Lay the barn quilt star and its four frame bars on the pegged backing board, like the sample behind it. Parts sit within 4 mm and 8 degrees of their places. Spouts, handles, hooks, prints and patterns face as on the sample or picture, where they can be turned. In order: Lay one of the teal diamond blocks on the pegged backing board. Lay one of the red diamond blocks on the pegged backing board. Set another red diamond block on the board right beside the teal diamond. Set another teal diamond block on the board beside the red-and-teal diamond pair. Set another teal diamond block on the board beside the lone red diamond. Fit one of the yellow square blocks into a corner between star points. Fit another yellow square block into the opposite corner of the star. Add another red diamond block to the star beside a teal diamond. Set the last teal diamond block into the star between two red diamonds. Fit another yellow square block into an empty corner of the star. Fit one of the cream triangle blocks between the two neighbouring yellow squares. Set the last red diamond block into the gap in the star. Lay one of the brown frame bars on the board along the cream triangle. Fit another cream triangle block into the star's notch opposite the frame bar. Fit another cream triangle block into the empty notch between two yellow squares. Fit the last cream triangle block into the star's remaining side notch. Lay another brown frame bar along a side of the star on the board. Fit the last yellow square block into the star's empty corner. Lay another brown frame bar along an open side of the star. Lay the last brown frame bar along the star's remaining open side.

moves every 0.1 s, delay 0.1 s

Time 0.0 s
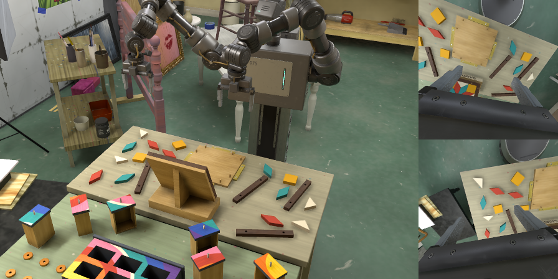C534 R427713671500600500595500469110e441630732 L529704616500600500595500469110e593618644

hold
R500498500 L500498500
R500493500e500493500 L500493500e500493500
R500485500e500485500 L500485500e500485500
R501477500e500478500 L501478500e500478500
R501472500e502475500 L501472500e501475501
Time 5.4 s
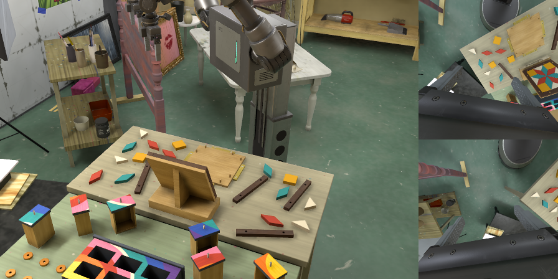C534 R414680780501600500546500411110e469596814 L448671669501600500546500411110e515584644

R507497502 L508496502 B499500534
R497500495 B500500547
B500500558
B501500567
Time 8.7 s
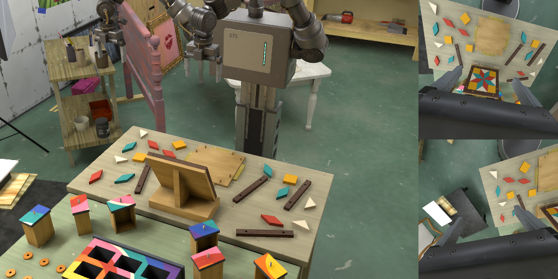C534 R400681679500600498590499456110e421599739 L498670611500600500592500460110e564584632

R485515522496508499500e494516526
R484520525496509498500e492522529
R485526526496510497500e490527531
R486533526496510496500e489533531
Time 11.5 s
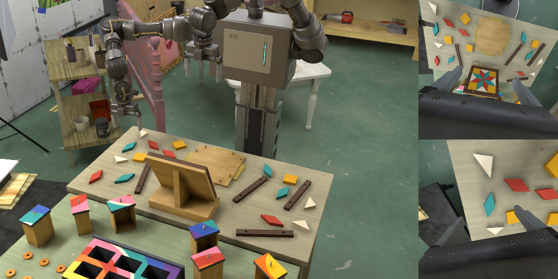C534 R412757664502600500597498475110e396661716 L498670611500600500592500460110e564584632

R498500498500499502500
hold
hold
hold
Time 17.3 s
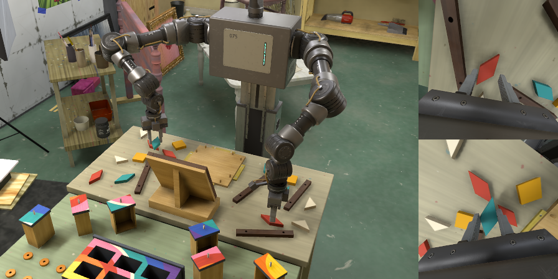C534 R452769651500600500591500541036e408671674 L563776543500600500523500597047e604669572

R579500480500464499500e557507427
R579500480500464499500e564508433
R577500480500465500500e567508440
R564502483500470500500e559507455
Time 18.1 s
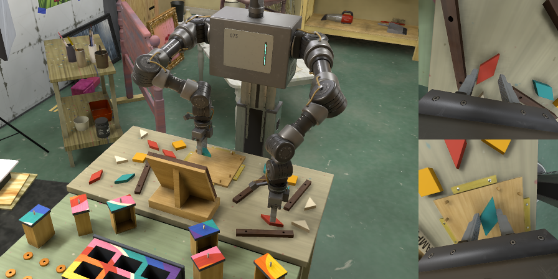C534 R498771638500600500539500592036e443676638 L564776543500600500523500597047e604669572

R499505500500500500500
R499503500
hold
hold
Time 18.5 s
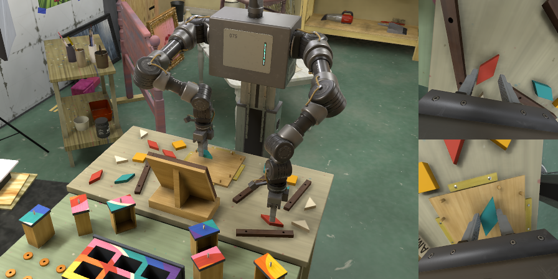C534 R498772638500600500539500592036e443677639 L563775543500600500523500597047e604669572

hold
hold
R499502500 L501503498
R499505499500501500500 L502506497501499500500
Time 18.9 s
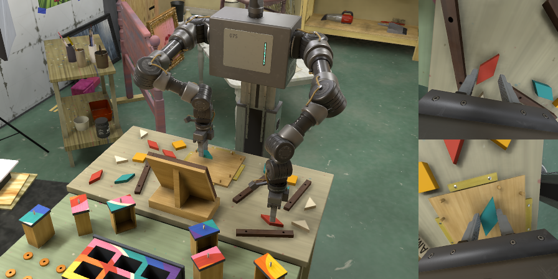C534 R498772638500600500539500592036e443677639 L563775543500600500523500597047e604670572

R500509499 L502509497
R500510499 L501509498
R501509500 L500509499
R501507500 L500507500
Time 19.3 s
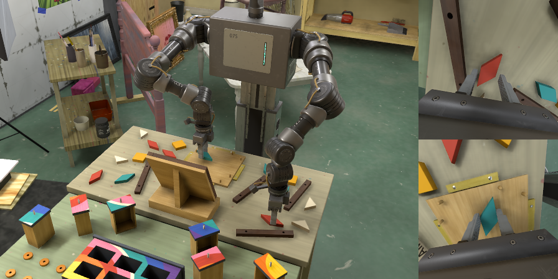C534 R498776637500600500540499592036e443680639 L564779541500600501522499598047e602672573

R501505501 L500505501
R501503501500500500510 L500503500499500500485
R501501501500500500508
L500501500500500500500
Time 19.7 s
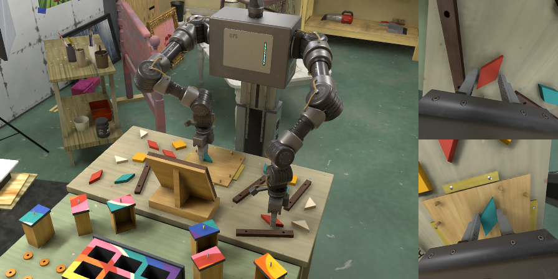C534 R498778637500600500540500592036e443681639 L564781541500600500522500598038e602674573

R500500500
R500499500 L500498500
R500492500 L500490500
R499485500 L499480501
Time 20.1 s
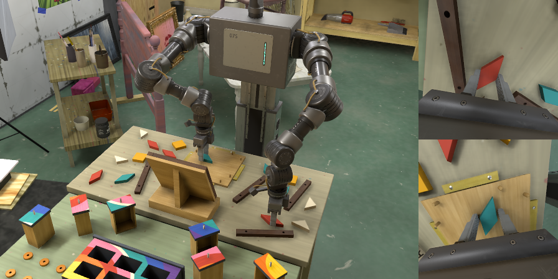C534 R498777637500600500540500592044e443681639 L564780541500600500522500598036e602673573

R496479501 L496473509500498500500
R492478502500500500503 L491472519500496500500
R483483504 L482478536500493500500
R476491506500499500500 L473487551500490500500
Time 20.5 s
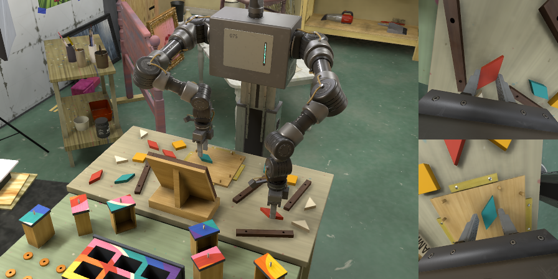C534 R496770638500600500540500592045e440675640 L562771546500600500519500598036e606666572

R471497507 L467496562500488500500
R469499507500499500500 L464498566501487500500
R468500507500499500500e473494520 L465500567501487500500e475506502
R469500507 L465500567501486500500
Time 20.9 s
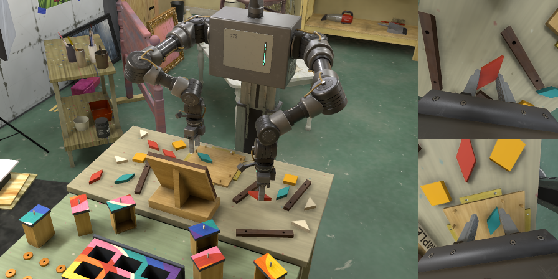C534 R485768641500600500539500592047e430673648 L550769569500600500503500600036e601667572

R469500507500499500500 L465500568500486500500
R469500507500499500500 L465500567500486500500
R468500507 L465500567500487500500
R468500507500499500500 L465500567500486500500
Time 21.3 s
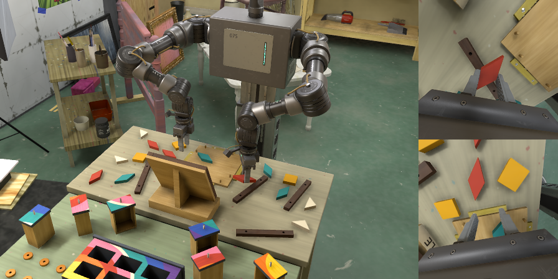C534 R474768644500600500537500593047e419671657 L538769595500600500485500599036e585672576

R470501508 L466500566501486500500e442506520
R471502507500499500500 L467500564501487500500e440501524
R475504506500499500500 L472502554500489500500e447499524
R480508504 L480504541500492500500
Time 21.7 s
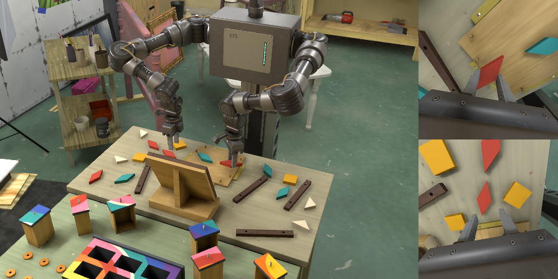C534 R462769647501600500536500593047e412671667 L526769620500600500469500595036e563673585

R490512502 L489507523500495500500
R497514500 L496508509
R500512500 L500508501
R501509500 L500505499
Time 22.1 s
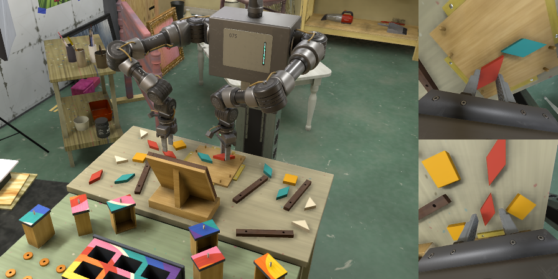C534 R458773648501600500536499593047e410674670 L522772629500600500463500593036e558676588

R500505500 L500502500
R500502500
hold
hold
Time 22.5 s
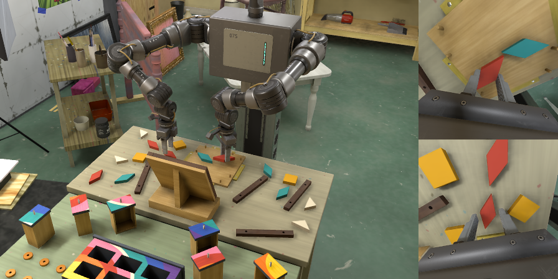C534 R458775648501600500536499593047e411675670 L522772629500600500463500593036e558677588

hold
hold
R500503500 L500503500
R499506499500500501500 L500506499
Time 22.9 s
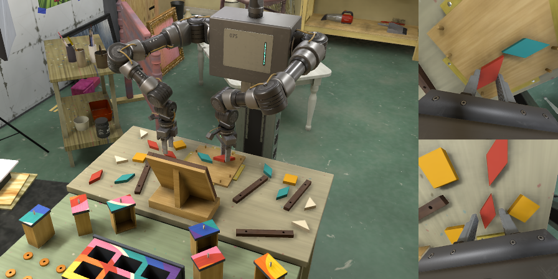C534 R458775648501600500536500593047e411675670 L522772629500600500463500593036e558677588

R500508499e503503496 L500509499
R500509499e502503497 L501510499
R501509500 L500509499
R500508501 L500507499
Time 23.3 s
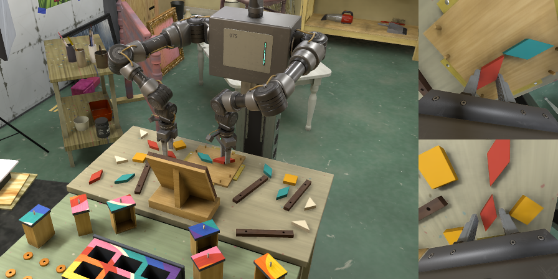C534 R458778647500600500536500593047e412677669 L522776628500600500463500593036e559680589

R500505501 L499505499
R500503500499500500485 L500504500500500500510
L500502500500500500508
L500500500
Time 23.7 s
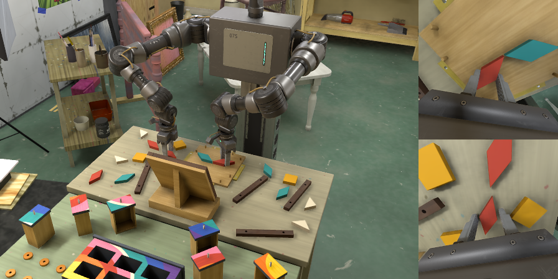C534 R458780647500600500536500593039e412678669 L522778628500600500463500593036e559681589

hold
hold
hold
R500498500 L500499500
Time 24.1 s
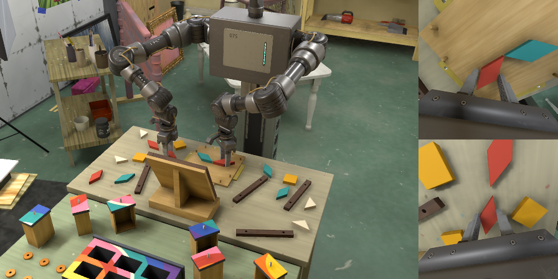C534 R458780647500600500536500593036e412678669 L522778628500600500463500593044e559681589

R500490500 L501492500
R501480499500499500500 L502485499500499500500
R509473496500495500500 L508479494500496500500
R520472491501488500500 L518479487500492500503
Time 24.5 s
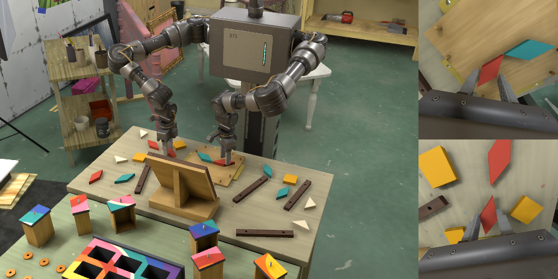C534 R459774647500600499534501594036e411674669 L522773627500600500461500592044e560677588

R539479481501478500500 L535484474500486500500
R555487471501469500500e546493447 L550491462500480500500
R566495466500463500500e556497443 L561497454501476500500
R568499465500462500500e561499447 L565499451500474500500
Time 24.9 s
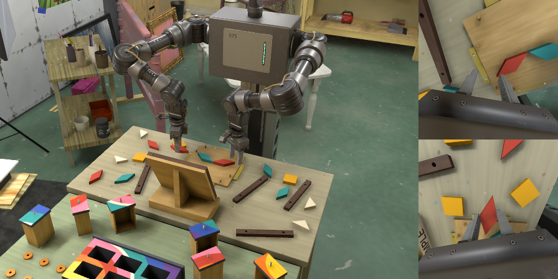C534 R477768637500600500498500600036e425670651 L538769614500600500441500581047e579673578

R557502472500468500500e553501460 L565500451500473500500
R543505480500476499500 L563500453500473500500
R523506489499486499500 L563500453500473500500
R510508495 L562501454500474499500e577492504
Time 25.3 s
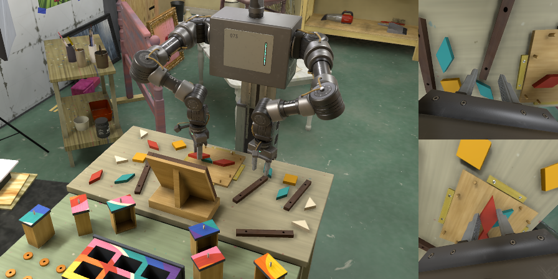C534 R494770628500600501464499593036e442672638 L562769595499600500416499555047e611671572

R502507499 L552505461500479499500e561495507
R500506500500500500500 L538508471500484500500e541500508
L521512484500491500500e522504505
L509513493
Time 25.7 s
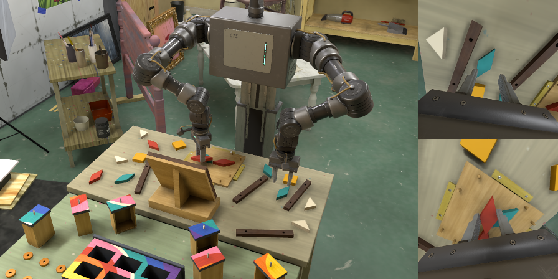C534 R495772627500600500463500593036e443673638 L578771582499600501406499534047e630670574

L501513499
L500510500
L500505500499500500500
hold
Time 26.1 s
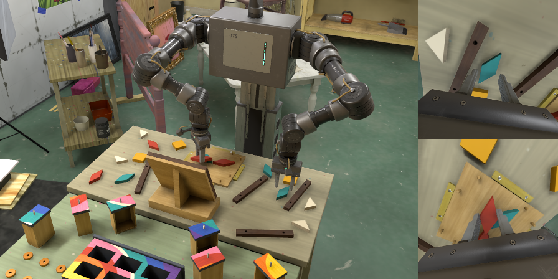C534 R495772627500600500463500593036e443673638 L579776582500600500406500534047e630673575

hold
hold
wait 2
R500503500
R500506500
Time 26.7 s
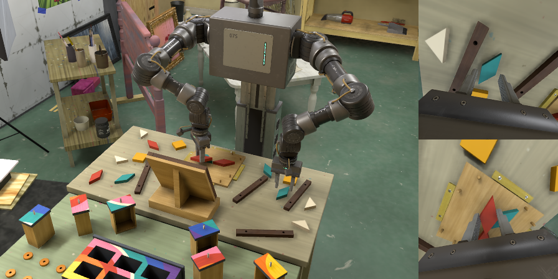C534 R495772627500600500463500593036e443674638 L579776582500600500406500534047e630673575

R500509500
R500509500
R500509500
R500508501
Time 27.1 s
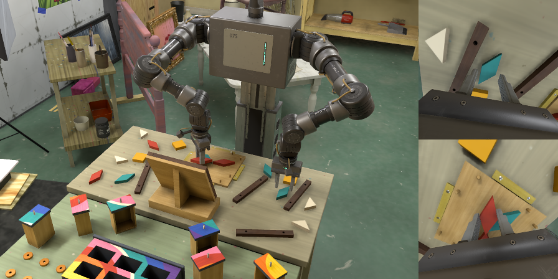C534 R495776627500600500463500593036e443676638 L579775582500600500406500534047e630673575

R500505501
R500503502500500500510
R500501501500500500508
hold
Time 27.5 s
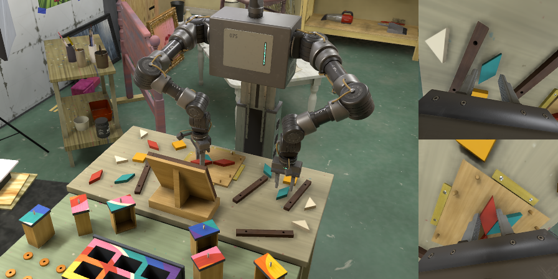C534 R495777627500600500463500593046e443678639 L579775582500600500406500534047e630673575

hold
R500499500
R500492500
R499485500500499500500
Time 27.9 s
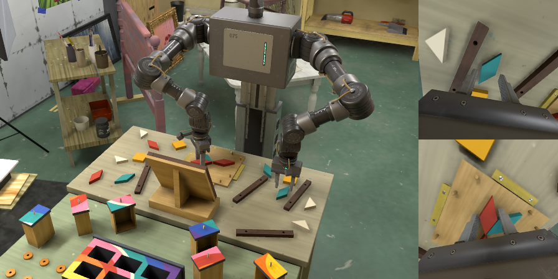C534 R495777627500600500463500593044e443677639 L579776582500600500406500534047e630673575

R491479497500497500500
R480479493500495500503
R462484486500491500500
R446491481500488500500
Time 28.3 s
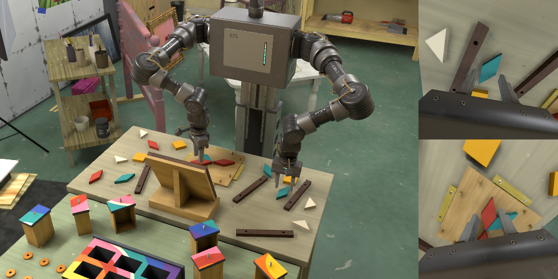C534 R490770626500600500459500591044e437670641 L579776582500600500406500534047e630673575

R433496476500485500500e463482525 L499500500
R430499476500484500500
R429500475500483500500
R429501475500483500500
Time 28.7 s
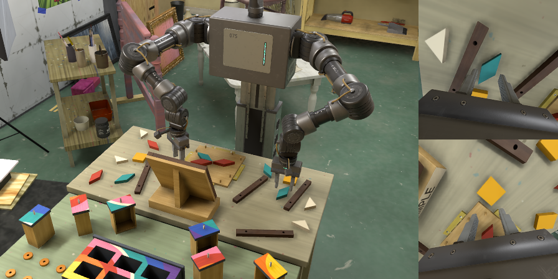C534 R465769618500600501442500581047e425665651 L579776582500600500406500534047e629673575

R429500474500482500500
R428500474499482500500
R429500475499483500500
R432501475499484500500
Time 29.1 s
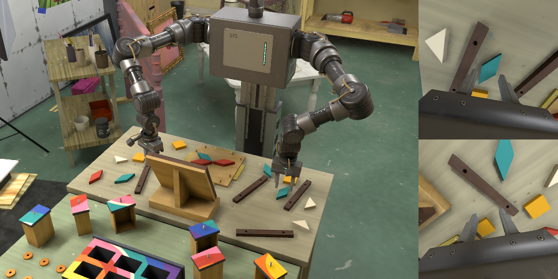C534 R438769609501600501425500566047e420663656 L579776582500600500406500534047e629673575

R443504479500486501500e505512496
R458508484500489501500e507519495
R477513492
R490514497
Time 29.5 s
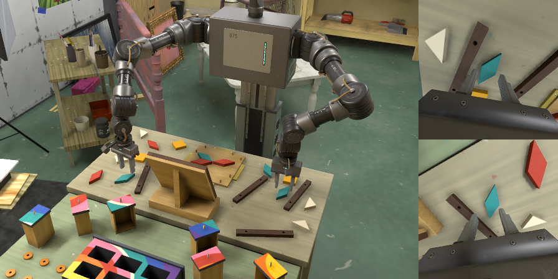C534 R417771602501600501415500553047e422669654 L579776582500600500406500534047e629673575

R498513500500499500500
R500510501
hold
hold
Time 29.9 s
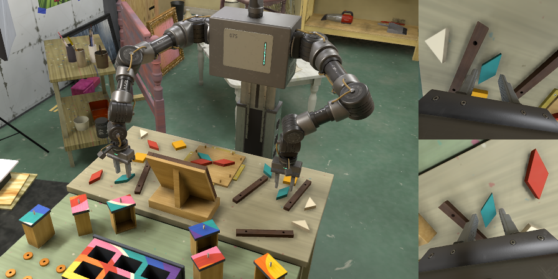C534 R416775602501600501414500551047e423672653 L579776582500600500406500534047e629673575

hold
R500504499499500501500
R500508499
R500512499
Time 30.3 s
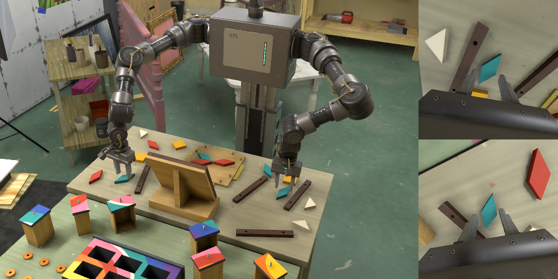C534 R416777602500600500414500551047e424673653 L579776582500600500406500534047e629673575

R500511500
R500509500
R499505500499500500485
R500503500
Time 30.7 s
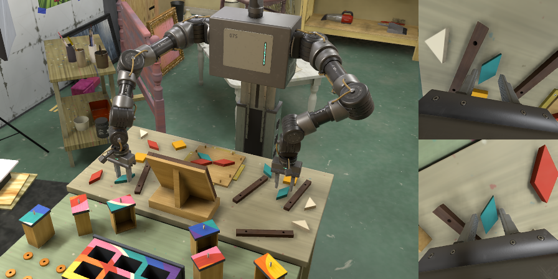C534 R416780602500600500414500551047e425675652 L579776582500600500406500534047e629673575

hold
hold
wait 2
R500498501
R500490501
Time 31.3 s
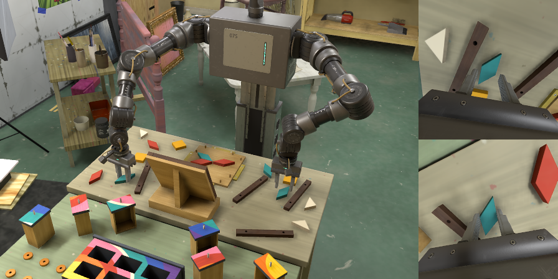C534 R416781602500600499414500551036e424676653 L579776582500600500406500534047e629673575

R501480501
R509472501
R521471504
R540478509501498500500
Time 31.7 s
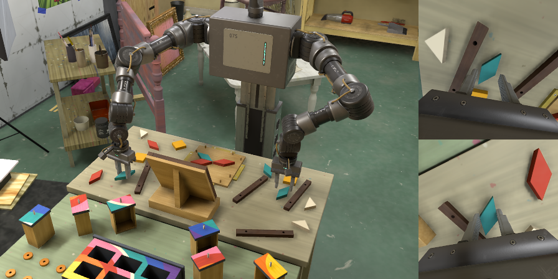C534 R418773602500600499414500551036e421669655 L579776582500600500406500534047e629673575

R558488513501497500500
R570495516501496500500
R574498517500496499500
R576500517500496499500e516500485
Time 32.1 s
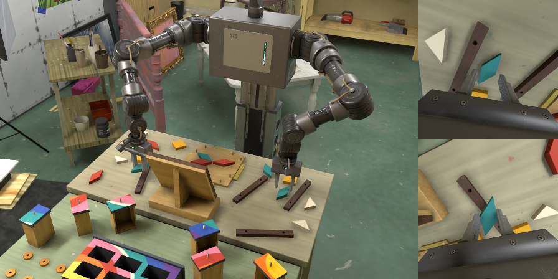C534 R440768606499600500412500548036e422666654 L579776582500600500406500534047e629673575

R576500517501496499500
R575500517501497500500
R576500517501497500500
R576500517500496500500
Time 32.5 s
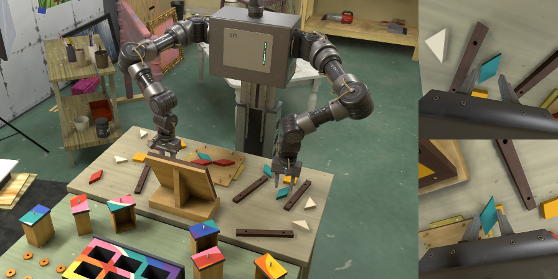C534 R469769612500600500410500544036e432668645 L579776582500600500406500534047e629673575

R572500516500496499500
R561502515500497499500
R545504511501498500500
R526507506
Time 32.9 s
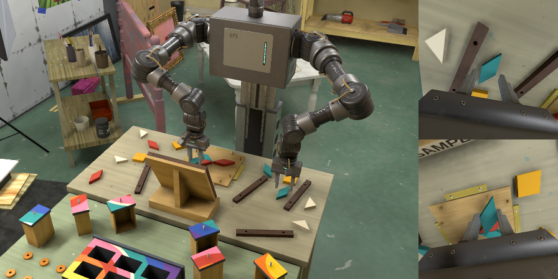C534 R495769617500600500408500540036e446672636 L579776582500600500406500534047e629673575

R511508502
R502508501500500499500
R500506500
hold
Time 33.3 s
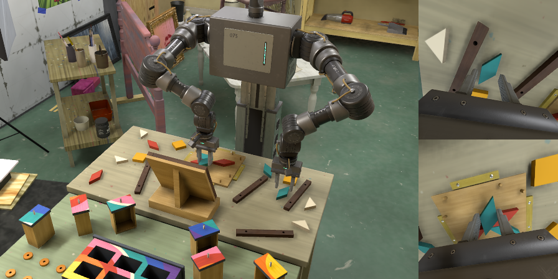C534 R499772618500600501408500539036e449675635 L579776582500600500406500534047e629673575

hold
hold
R499503500 L500503500
R498506500499500501500 L500506500500499500500
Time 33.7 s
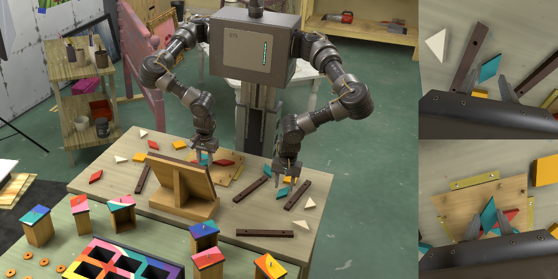C534 R499772618501600501408500539036e449675635 L579776582500600500406500534047e629673575

R498509500e503503499 L500508500
R499509500 L500509500
R499508500 L500508500
R499507501 L500507500
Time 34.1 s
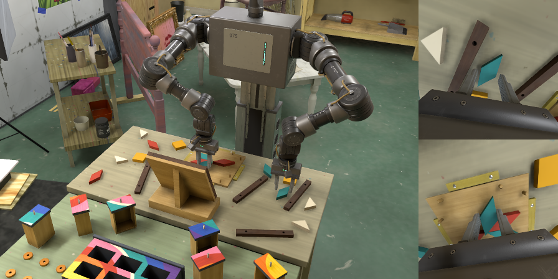C534 R499776618500600500408500539036e449676635 L579779582500600500406500533047e629675575

R499506501 L500505500
R499504501500500500510 L500504501500500500485
R500501501500500500508
hold
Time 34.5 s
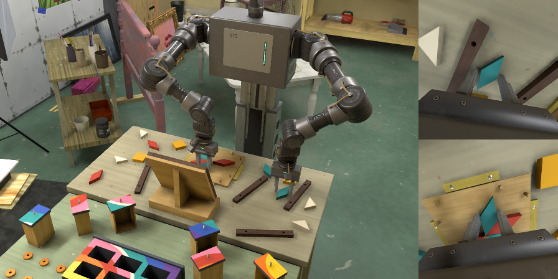C534 R498778618500600500408500539044e449678635 L579781582500600500406500533047e629677575

hold
R500500500
hold
R500499500 L499498500
R500492500 L500489500
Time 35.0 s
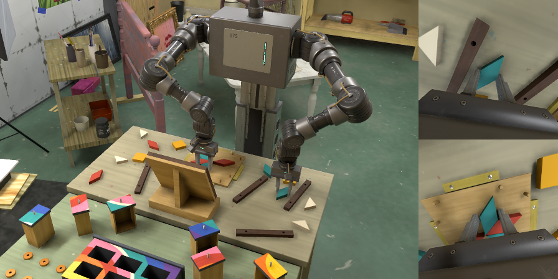C534 R499778618500600500408500539044e449678635 L579781582500600500406500533036e629676575

R499485501 L499480501
R492479503500499500500 L493473506
R482479506500499500519 L484472514
R464484510500498500500 L468478527500501499500
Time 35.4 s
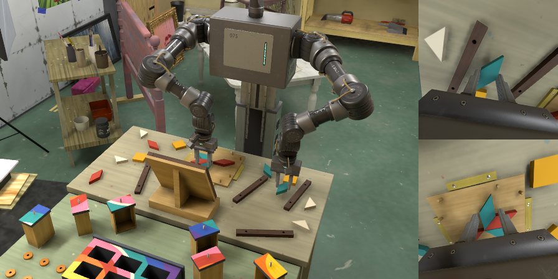C534 R496771619499600500408500538044e446673636 L576772584499600500406499533036e628671574

R449491514500497500500 L455488538500502499500e446497491
R437497518500496500500 L445496547
R434499519500496499500e449490538 L442498550501502500500
R434500520501497500500 L441499551501502500500
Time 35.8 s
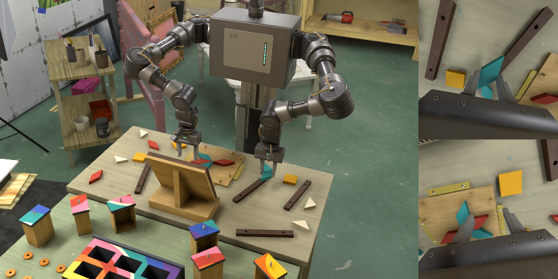C534 R475769626500600500406500534063e428669649 L558769601500600500406500535036e604672573

R436500520501497500500 L443500551500502500500
R436500520500496500500 L443500550500502501500e416501520
R435500520500496500500 L443500550500502501500e419495525
R434500520500496500500 L442499549e423495531
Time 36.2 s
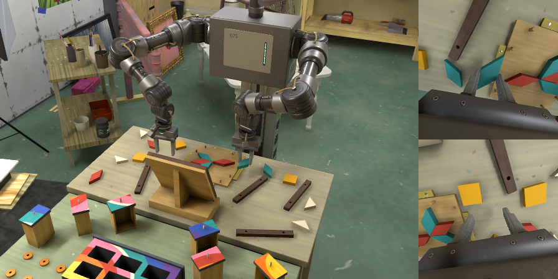C534 R450769634500600500404500530063e412666667 L537769620500600500407500537036e573673580

R437501519500497500500 L444500548500502500500
R447504516500497500500 L453502541
R462508512 L466504530
R479512506 L481507517
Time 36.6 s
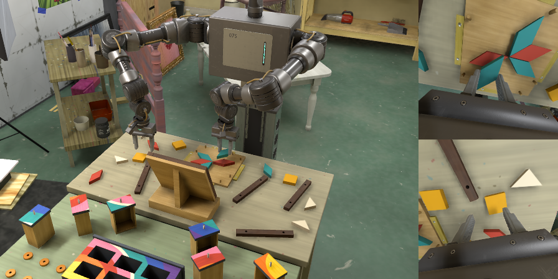C534 R430770641501600500403501526063e403665682 L519769637500600500408500539036e552675593

R492513502 L493508506
R499512499 L500508501
R501509499 L501505500
R500505500 L500503500
